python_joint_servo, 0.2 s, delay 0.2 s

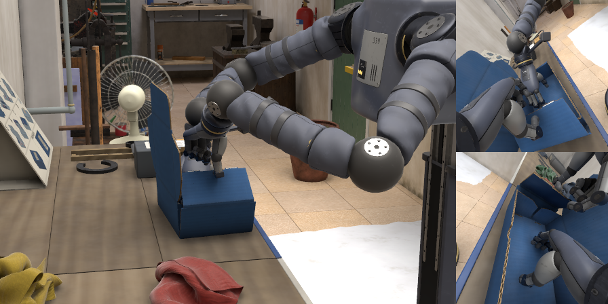R joints 60 37 -81 99 71 -47 -11, 493 -39 837, 1 0 -100, 34 94 0, 73, tips 15 5 125, 21 94 125, 4 92 125, -12 95 121, -27 94 107. L joints 49 36 -50 102 85 -68 -34, 492 55 945, 2 -15 -99, -13 98 -15, 30, tips 16 -16 107, 16 -78 107, 6 -44 74, -10 -40 66, -21 -39 59. Torso joints 709. Base. Camera 818 1547 1372, -23 -94 -24, -97 24 0
right.servo_j([1.041, 0.638, -1.422, 1.721, 1.242, -0.823, -0.195])
right.gripper.move(0.073)
right.move_thumb(0.015, 0.005, 0.125)
right.move_index(0.021, 0.094, 0.125)
right.move_middle(0.004, 0.092, 0.125)
right.move_ring(-0.012, 0.095, 0.121)
right.move_little(-0.027, 0.094, 0.107)
left.servo_j([0.861, 0.624, -0.880, 1.779, 1.477, -1.195, -0.585])
left.gripper.move(0.030)
left.move_thumb(0.016, -0.016, 0.107)
left.move_index(0.016, -0.078, 0.107)
left.move_middle(0.006, -0.044, 0.074)
left.move_ring(-0.010, -0.040, 0.066)
left.move_little(-0.021, -0.039, 0.059)
torso.move(0.709)
base.move(0.000, 0.000, 0.000)

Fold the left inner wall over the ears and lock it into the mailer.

right.servo_j([1.016, 0.640, -1.432, 1.695, 1.250, -0.800, -0.226])
right.gripper.move(0.094)
right.move_thumb(0.016, -0.011, 0.122)
right.move_index(0.021, 0.093, 0.125)
right.move_middle(0.004, 0.102, 0.126)
right.move_ring(-0.012, 0.094, 0.121)
right.move_little(-0.028, 0.096, 0.107)
left.servo_j([0.878, 0.576, -0.904, 1.754, 1.438, -1.197, -0.558])
left.gripper.move(0.029)
torso.move(0.708)
